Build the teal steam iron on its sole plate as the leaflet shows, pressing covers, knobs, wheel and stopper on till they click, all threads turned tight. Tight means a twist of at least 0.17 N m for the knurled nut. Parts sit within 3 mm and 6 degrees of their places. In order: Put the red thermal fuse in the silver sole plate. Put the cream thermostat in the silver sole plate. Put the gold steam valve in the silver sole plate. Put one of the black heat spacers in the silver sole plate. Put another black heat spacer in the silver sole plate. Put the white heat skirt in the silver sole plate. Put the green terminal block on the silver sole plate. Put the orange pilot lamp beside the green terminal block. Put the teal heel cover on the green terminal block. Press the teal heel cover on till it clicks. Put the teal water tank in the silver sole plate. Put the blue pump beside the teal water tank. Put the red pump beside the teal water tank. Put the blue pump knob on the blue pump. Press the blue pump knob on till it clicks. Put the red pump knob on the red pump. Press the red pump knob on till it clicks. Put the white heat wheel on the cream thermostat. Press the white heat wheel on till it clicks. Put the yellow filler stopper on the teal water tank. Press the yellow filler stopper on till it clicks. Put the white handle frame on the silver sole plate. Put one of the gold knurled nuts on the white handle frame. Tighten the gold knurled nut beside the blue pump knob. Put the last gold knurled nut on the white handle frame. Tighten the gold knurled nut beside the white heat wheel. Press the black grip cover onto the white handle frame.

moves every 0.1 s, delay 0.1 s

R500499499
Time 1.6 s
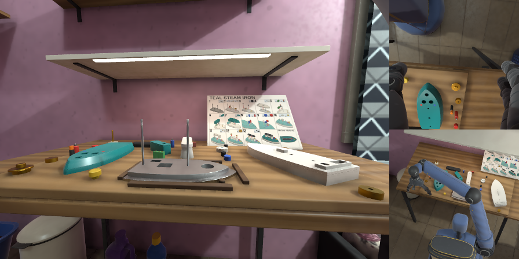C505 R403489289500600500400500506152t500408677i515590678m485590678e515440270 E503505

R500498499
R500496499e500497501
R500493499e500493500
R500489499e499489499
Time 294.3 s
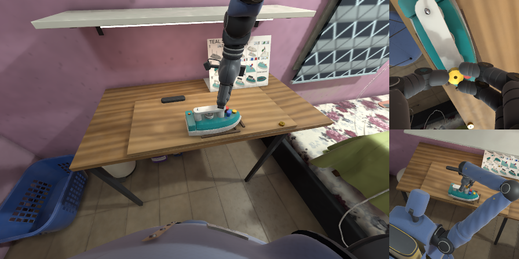C548 R529581361500600503530497595013t500481658i515516660m485516660e617449307 E503548

R499505500501500499500
R499509501502500498500
R499507501
hold
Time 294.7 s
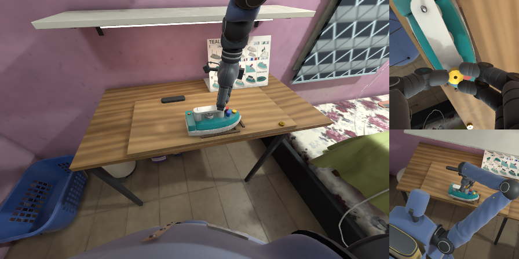C548 R529584362502600505530495595013t500481658i515516660m485516660e615449309 E503548

Rt500503500
hold
R499499499
R499504499
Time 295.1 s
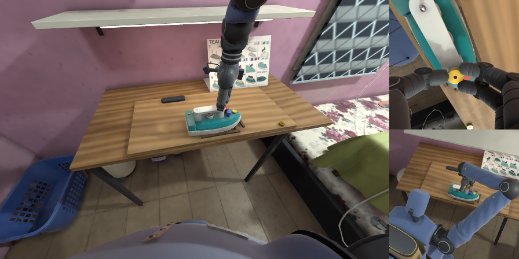C548 R529584362502600505530495595013t500481659i515516660m485516660e615449309 E503548

R499508499501500501500
hold
R499501499
hold
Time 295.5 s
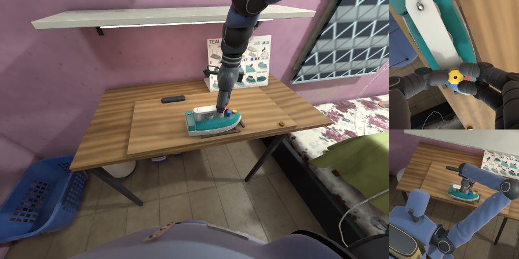C548 R529586362501600505530494595013t500481659i515516660m485516660e616451310 E503548

hold
R498499499497522501500t500504498i500495497m500494497
R498499499494543502500t500505498e505510509
R498499500495551502500
R498499499498550501500
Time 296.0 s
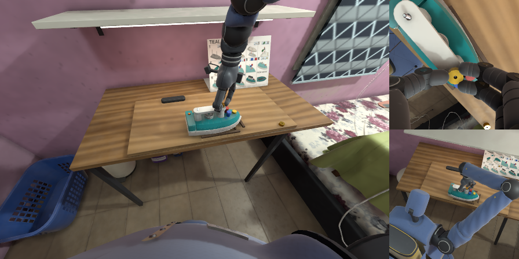C548 R529586362500600500565500576013t500481659i515516660m485517660e618454313 E503548

R498499499500549500500e506509506
R498499500500549500500
R498499500500549500500e505508505
R499499500500548500500
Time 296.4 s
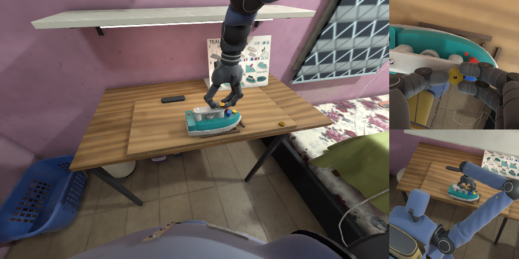C548 R529586362500600500597500523013t500481659i515516660m485517660e619456315 E503548

R499499500500548500500
R499499500500549500500e507509505
R499499500500549500500
R499499500500549500500e506508504
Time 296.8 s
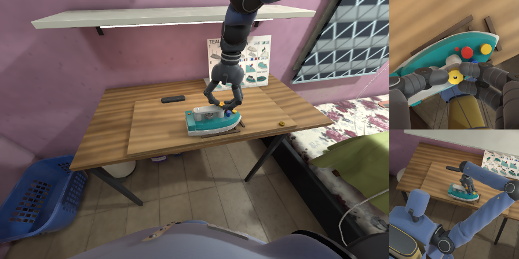C548 R529586362501600500584499446013t500481659i515516660m485517660e621460317 E503548

R500499500500548500500
R500499500500548500500e506508504
R500499500500549500500
R500499500500549500500e507508504
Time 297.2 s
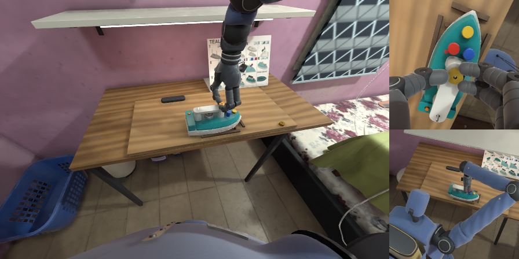C548 R529586363501600500529500404013t500481659i515516660m485517660e623463319 E503548

R500499499500549500500
R500499499500548500500e506507503
R500499499500549500500
R500499499500549500500e506508503
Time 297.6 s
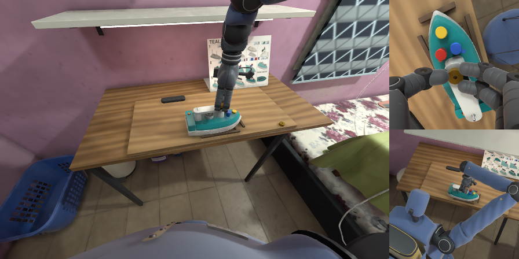C548 R529586363500600500467500406013t500481659i515516660m485517660e625465320 E503548

R500499499500549500500
R500499499500548500500e505507503
R500498499500548500500
R500498499500549500500e504507503
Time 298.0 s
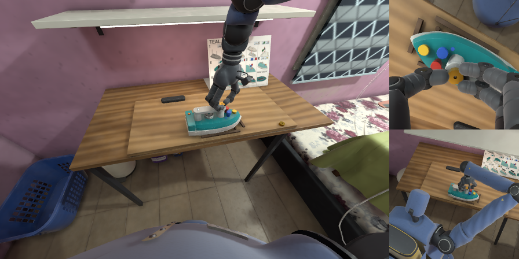C548 R529586362500600500409500458013t500481659i515516660m485517660e627469322 E503548

R499499498500549500500
R499499498500549500500e504507503
R499498498500549500500
R499498498500549500500e503506503
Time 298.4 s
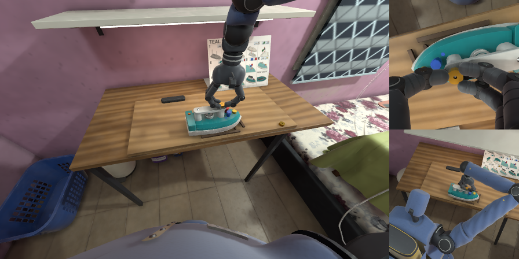C548 R529586362500600500404500528013t500481659i515516660m485517660e628471323 E503548

R499499498499548500500
R499499498499548500500t500503498i500497499m500496498e503507504
R498499498500548500500t500501500i500499500m500499500
R498499498500545500500t500499500i500501500m500501500e503506503
